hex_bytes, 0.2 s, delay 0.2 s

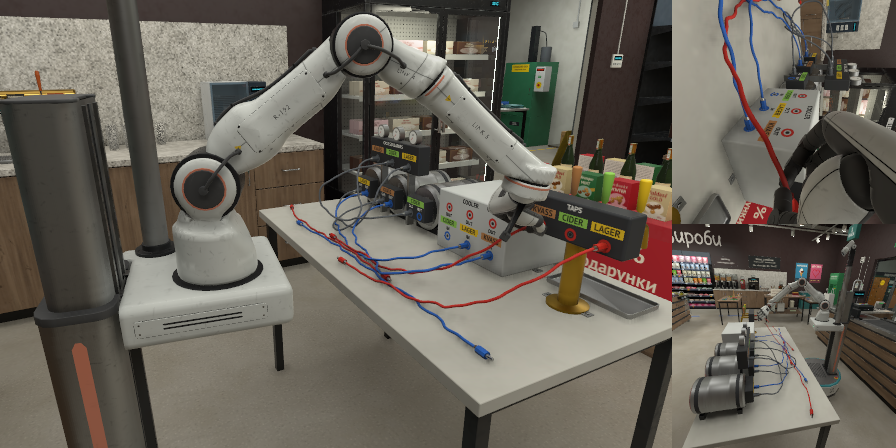R 482 376 1072, 70 63 35, -44 -1 90, 0, tips 25 53 153, 26 77 155, 10 63 92, -14 59 83, -31 58 75. Base. Camera 1362, 0 32 95, 100 1 0

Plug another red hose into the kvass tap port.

8969A571984F8E4954FBC7FD7F17FC7F88038008047F78278007F57FE800800800800800800
